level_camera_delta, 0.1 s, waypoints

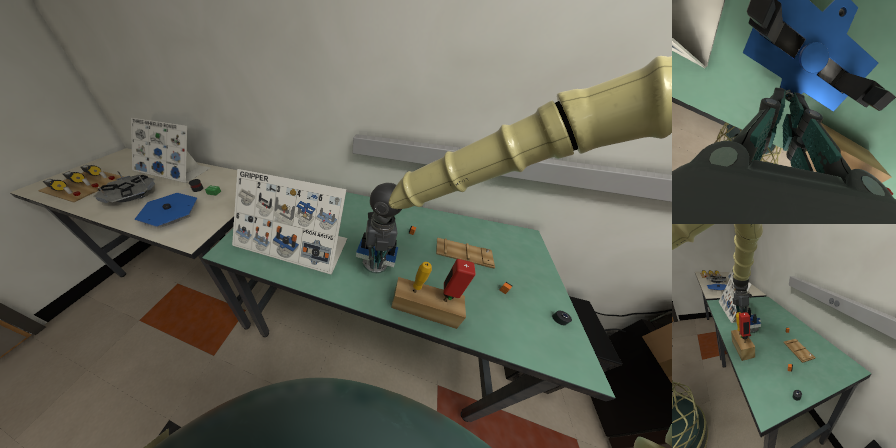R 127 559 462, -1 100 0, 100 1 -8, 9. Base. Camera 659, 0 66 75, 100 0 0

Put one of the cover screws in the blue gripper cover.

R500501500499500500496 B500500501
